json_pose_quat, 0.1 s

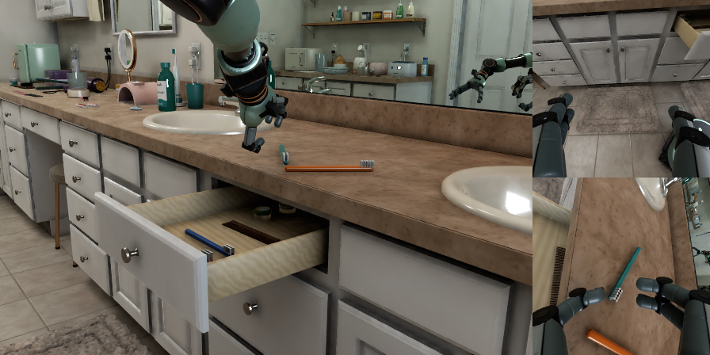R 520 -544 229, 77 -10 -63, 54 -44 72, 37, tips 0 -28 129, 12 26 130, -12 26 130. L 473 307 161, 56 -54 -63, -74 -67 -9, 126, tips 0 75 145, 12 -74 147, -12 -74 147. Camera -545 -671 407, 96 12 -25, 12 -99 0
{"right": {"position": [0.520, -0.544, 0.229], "rotation": [0.263, 0.778, 0.460, 0.337], "gripper": 0.037, "thumb": [0.000, -0.028, 0.129], "index": [0.012, 0.026, 0.130], "middle": [-0.012, 0.026, 0.130]}, "left": {"position": [0.473, 0.307, 0.161], "rotation": [0.139, 0.817, -0.384, 0.408], "gripper": 0.126, "thumb": [0.000, 0.075, 0.145], "index": [0.012, -0.074, 0.147], "middle": [-0.012, -0.074, 0.147]}}

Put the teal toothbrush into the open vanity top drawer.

{"right": {"position": [0.557, -0.552, 0.224], "rotation": [0.220, 0.849, 0.363, 0.315], "gripper": 0.036, "thumb": [0.000, -0.027, 0.130]}, "left": {"position": [0.473, 0.307, 0.160], "rotation": [0.140, 0.816, -0.384, 0.408]}}
